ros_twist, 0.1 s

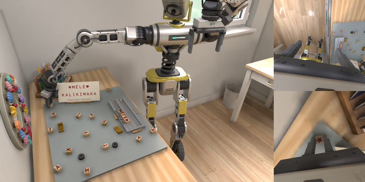R 106 -786 38, -11 -29 -95, -93 38 0, 25. L 442 -14 475, 0 0 -100, 0 -100 0, 110. Base. Camera 1157 -405 766, -83 13 -54, 15 99 0

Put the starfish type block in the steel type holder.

right_twist: {linear: {x: 0.000, y: 0.005, z: 0.092}, angular: {x: 0.00, y: 0.00, z: 0.00}}
right_gripper: {position: 0.000}
left_twist: {linear: {x: 0.000, y: 0.000, z: 0.000}, angular: {x: 0.00, y: 0.00, z: 0.00}}
left_gripper: {position: 0.110}
cmd_vel: {linear: {x: 0.000, y: 0.000}, angular: {z: 0.00}}
